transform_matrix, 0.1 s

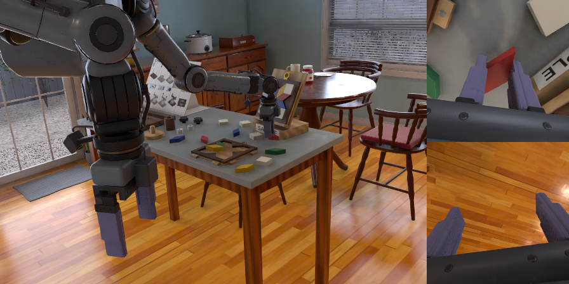R 357 -448 280, 0 0 -100, 0 100 0, 94. L 383 691 46, 0 1 -100, 15 99 1, 30. Base. Camera 646 -936 607, -28 90 -34, 96 28 -7
right matrix: -1.000 0.001 0.000 0.357 0.001 1.000 0.000 -0.448 0.000 0.000 -1.000 0.280; gripper: 0.094
left matrix: -0.989 0.148 0.003 0.383 0.148 0.989 0.008 0.691 -0.002 0.008 -1.000 0.046; gripper: 0.030
base: 0.000 0.000 0.000

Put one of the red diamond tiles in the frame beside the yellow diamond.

right matrix: -1.000 0.000 0.000 0.356 0.000 1.000 0.000 -0.448 0.000 0.000 -1.000 0.280
left matrix: -1.000 -0.015 0.001 0.355 -0.015 1.000 0.003 0.669 -0.002 0.003 -1.000 0.063; gripper: 0.000
